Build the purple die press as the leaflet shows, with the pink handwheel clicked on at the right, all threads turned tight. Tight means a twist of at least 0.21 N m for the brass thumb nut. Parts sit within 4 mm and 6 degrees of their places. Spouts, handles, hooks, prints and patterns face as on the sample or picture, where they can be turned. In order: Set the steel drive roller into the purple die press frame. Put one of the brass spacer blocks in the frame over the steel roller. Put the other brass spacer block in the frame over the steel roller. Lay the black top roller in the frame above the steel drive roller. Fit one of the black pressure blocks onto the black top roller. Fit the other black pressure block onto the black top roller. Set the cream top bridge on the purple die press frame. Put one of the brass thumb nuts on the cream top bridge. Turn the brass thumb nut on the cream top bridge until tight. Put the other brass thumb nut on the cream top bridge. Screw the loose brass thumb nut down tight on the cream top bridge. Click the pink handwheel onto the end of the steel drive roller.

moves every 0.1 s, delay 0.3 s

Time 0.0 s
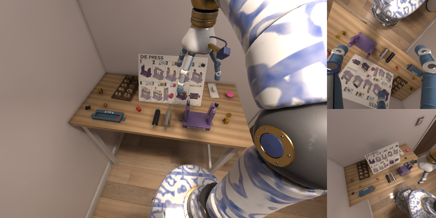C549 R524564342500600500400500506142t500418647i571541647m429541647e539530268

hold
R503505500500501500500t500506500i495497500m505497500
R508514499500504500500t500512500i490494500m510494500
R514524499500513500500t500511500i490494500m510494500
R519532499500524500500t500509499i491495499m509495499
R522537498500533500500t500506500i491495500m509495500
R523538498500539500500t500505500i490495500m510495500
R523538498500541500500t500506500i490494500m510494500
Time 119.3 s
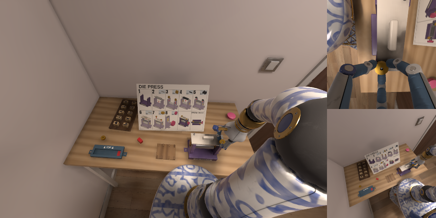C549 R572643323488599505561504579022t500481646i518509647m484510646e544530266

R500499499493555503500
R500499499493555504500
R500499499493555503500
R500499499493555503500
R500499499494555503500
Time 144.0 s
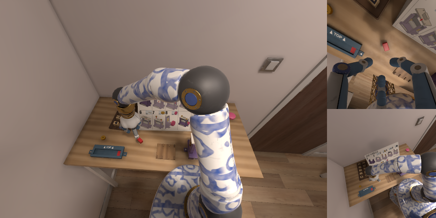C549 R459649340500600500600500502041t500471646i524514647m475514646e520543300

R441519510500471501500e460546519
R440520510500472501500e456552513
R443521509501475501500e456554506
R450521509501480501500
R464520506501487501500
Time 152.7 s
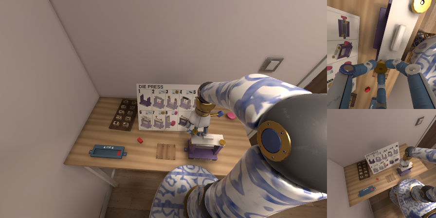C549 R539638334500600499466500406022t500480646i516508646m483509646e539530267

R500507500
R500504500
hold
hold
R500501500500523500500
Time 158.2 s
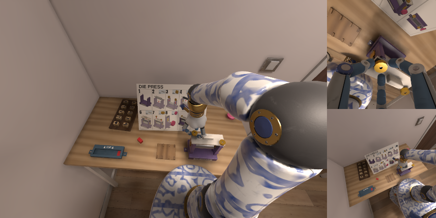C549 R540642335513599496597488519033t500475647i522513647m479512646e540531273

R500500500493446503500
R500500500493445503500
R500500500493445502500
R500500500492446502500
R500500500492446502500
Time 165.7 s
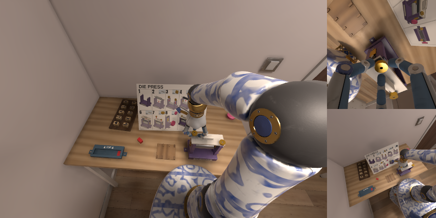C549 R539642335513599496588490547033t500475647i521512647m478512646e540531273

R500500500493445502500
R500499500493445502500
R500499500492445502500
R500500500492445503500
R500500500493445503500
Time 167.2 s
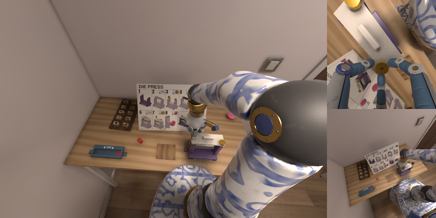C549 R539643335513599496405511469033t500475647i521512647m478512646e540531273

R501501500493450503500t500500499i501500500m504498500
R500500499496468502500t500504498i496497497m507499497
R500500499499492500500t500508497i490494495m511496495
R501500499503521499500t500512496i485492493m515495493
R501500500506543498500t500511495i486492493
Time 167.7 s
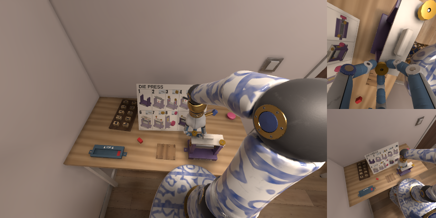C549 R539643335513599495476498403025t500480647i517510647m480510647e542531274

R501500499507553497500
R501500499507555497500
R501499499507555498500
R500499499507556498500
R501500500507556497500
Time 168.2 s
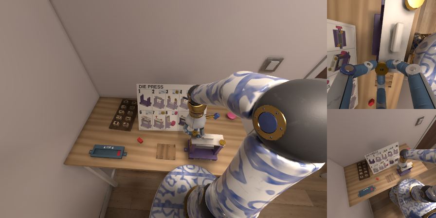C549 R539644335513599496446503416022t500481646i517509646m482509646e542531274

R500499500507555497500
R500499500507555497500i486494494
R500500500507555497500
R500499500507554497500
R501499500508555497500i486495494m512493494
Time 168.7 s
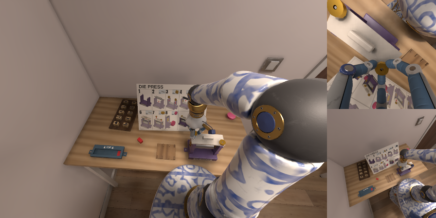C549 R539643335512599495401513502022t500481646i517508646m483510646e541531274

R501500500508555497500
R501500500507555497500
R501499501507555497500
R501499501507555497500
R501500500507554497500
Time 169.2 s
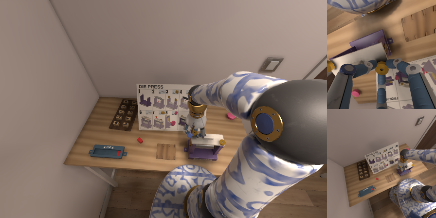C549 R540644335512599496451510586022t500481646i517508646m483510646e541531274

R501500500507554497500
R501500500507554497500i486496494m513493493
R501500500507555497500
R501500500507556497500
R502500500507555496500
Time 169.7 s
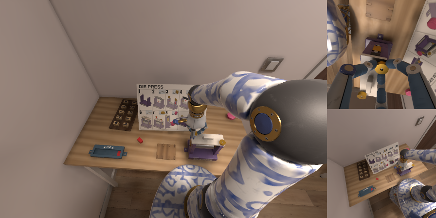C549 R539643335512599496539499592022t500481646i517509646m483509646e540531274

R502499500507555496500
R502499500507554497500
R502500500507554497500
R502500500507555497500
R502499500507555497500
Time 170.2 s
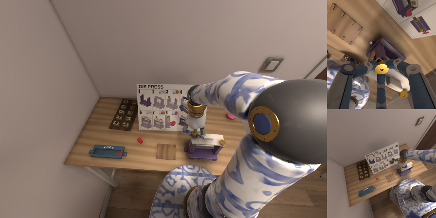C549 R539643335513599496599487505022t500481646i517509646m483509646e540531274

R502499499507552497500
R502500499504533498500t500509497i485494494m514495493
hold
R502499499500502499500
hold
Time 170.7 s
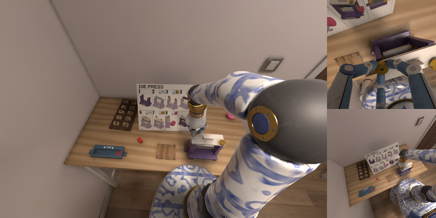C549 R539643335513599496557489419022t500482646i517510646m483508646e540531274

hold
Rt500507497i489496495m511497495
Rt500502499i496499498m504499498
R501500499t500499500i501500500m499500500
Rt500499500i501501500m499501500
Rt500499500i502501500m499501500
Rt500498500i502502500m499502500
Rt500497500i503502500m497502500
Rm498502500
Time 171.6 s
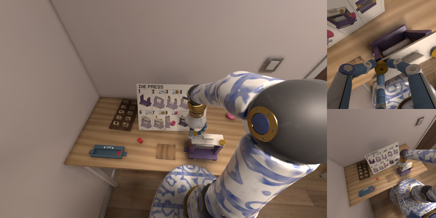C549 R539643335513599495548490413026t500479647i518510647m480509646e540531274

Rm499500500
Ri502501500m500501500
R500500500500496500500i501501500
R500500500497477501500
R500499500494457502500
R500498500493447503500
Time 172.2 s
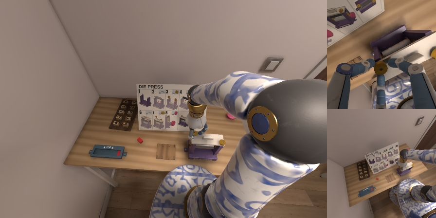C549 R539643335513599495548489413033t500476647i521512647m478511646e540531274

R501496500493446503500t500499500
R501497500493445503500
R500499500493445502500
R500500500493445502500m500501501
R500500500493446503500
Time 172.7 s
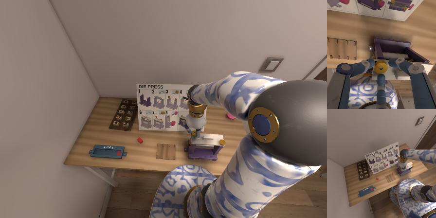C549 R540643335513599496594486468034t500475647i522513647m478512646e540531273

R500500500492446503500
R500500500492445502500
R500500500493445502500
R500499500493445503500
R500499500493445503500
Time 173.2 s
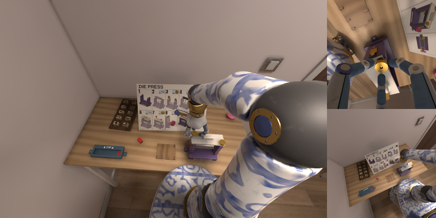C549 R539643335513599496576493564034t500475647i522513647m478513647e540531273

R500500500493446503500
R500500500493446502500
R500500500493446502500
R500500500492445502500
R500500500492445502500
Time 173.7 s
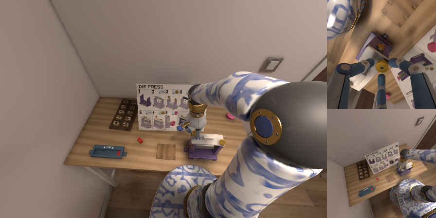C549 R539642335512599496485506599034t500475647i522513647m478513647e540531273

R500500500493445503500
R500500500493446503500
R501499500493445502500
R500499500493445502500
R500500500493446502500
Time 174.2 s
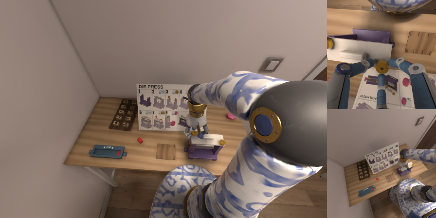C549 R539643335513599496409513539034t500475647i522513647m478513647e540531273

R500501500493445503500t500503500i497498500m503498500
R500502500493445503500t500505500i495497500m505497500
R500503500493446502500t500505500i495497500m505497500
R500502500493445502500t500505500i494497499m505497499
R500501500493449502500t500503500i494496499m501500499
